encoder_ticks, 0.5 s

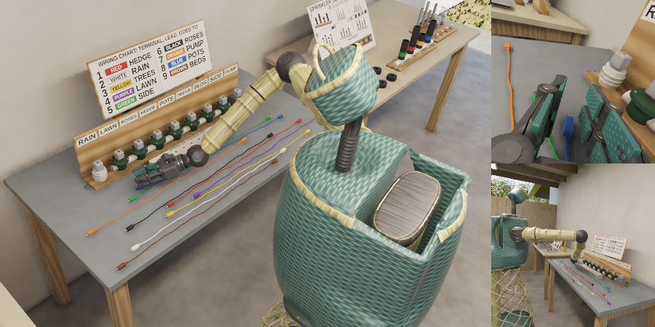R joints 96 37 49 106 129 -25 -36, 813 -3 61, 61 73 -31, 77 -64 0, 28. Torso joints 679. Base. Camera -266 944 1355, 41 -64 -65, -82 -58 5
3139,2469,2606,3250,3518,1763,1634,28,679,0,0,2048

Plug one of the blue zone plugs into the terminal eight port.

3107,2484,2631,3228,3448,1792,1672,28,679,0,0,2048
